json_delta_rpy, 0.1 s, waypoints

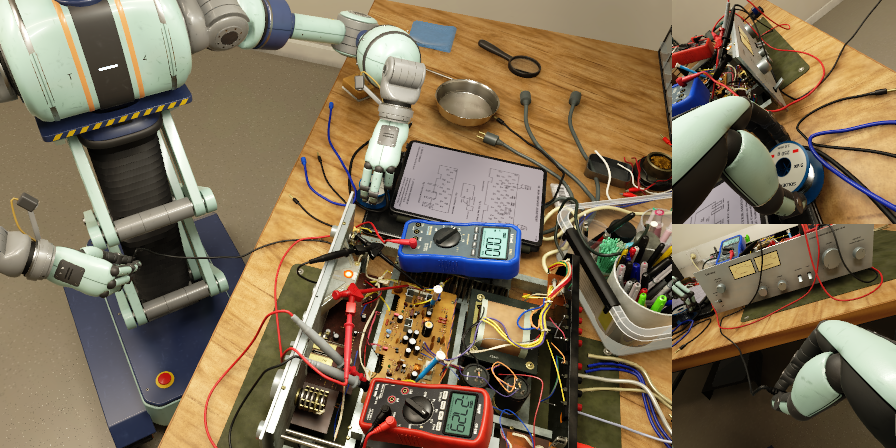R 367 -80 39, -36 66 -66, 90 44 -5, 0, tips 14 37 124, 17 54 125, 6 45 62, -10 44 56. L 398 393 46, 1 0 -100, -72 70 0, 53, tips 15 -12 124, 24 -80 125, 6 -80 126, -10 -40 66. Camera 1066 -112 879, -55 35 -75, 49 87 5

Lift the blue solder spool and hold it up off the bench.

{"right": {"position": {"x": -0.2, "y": 0.9, "z": -0.7}, "rotation": {"roll": 0.4, "pitch": -0.1, "yaw": -0.3}, "thumb": {"thumb_x": 4.3, "thumb_y": 17.3, "thumb_z": -6.2}, "index": {"index_x": 2.7, "index_y": -16.9, "index_z": -7.1}, "middle": {"middle_x": 0.0, "middle_y": 0.0, "middle_z": 0.1}, "ring": {"ring_x": 0.0, "ring_y": -0.8, "ring_z": -0.4}}, "left": {"position": {"x": 0.3, "y": 0.4, "z": 0.9}, "rotation": {"roll": 0.5, "pitch": 0.2, "yaw": 0.3}, "grip": 0.31, "thumb": {"thumb_x": 1.4, "thumb_y": -21.2, "thumb_z": -3.5}, "index": {"index_x": -1.3, "index_y": 9.8, "index_z": -1.5}, "middle": {"middle_x": 0.0, "middle_y": 9.0, "middle_z": -2.4}, "ring": {"ring_x": 0.0, "ring_y": 0.0, "ring_z": -3.0}}}
